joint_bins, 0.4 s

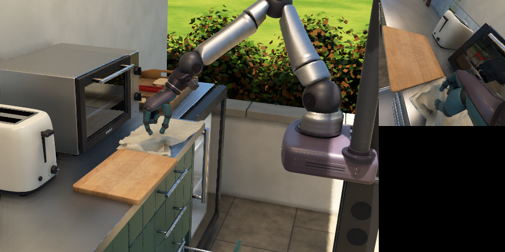R joints 40 42 62 108 -51 21 9, 548 130 983, 1 1 -100, 79 61 1, 11, tips 15 29 123, 16 66 124, 6 44 73, -10 40 65, -21 39 59. Torso joints 700. Camera 30 1467 1535, 27 -90 -35, -95 -30 3

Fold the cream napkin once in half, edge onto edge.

144 173 161 117 133 163 52 47 128 128 128 128 128 128 128 128 128 128 128 128 128 128 128 128
